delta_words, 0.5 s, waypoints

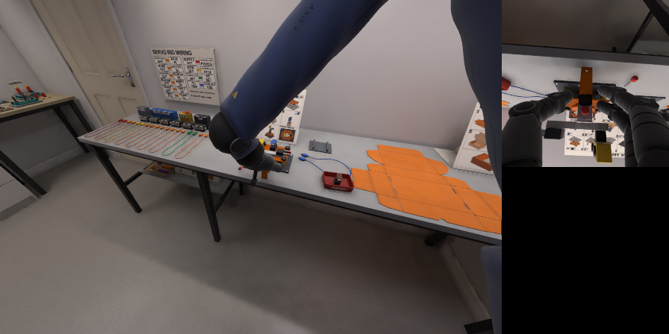R 53 420 534, 23 71 67, -95 0 32, 42, tips 0 -33 177, 15 31 178, -15 32 178. Base. Head 3 38. Camera 1283, 0 62 78, 100 0 0

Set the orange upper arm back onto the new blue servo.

R right 8 down 8 away 29 ccw 1 close 1t500501500i500500500m500500500 B500500500
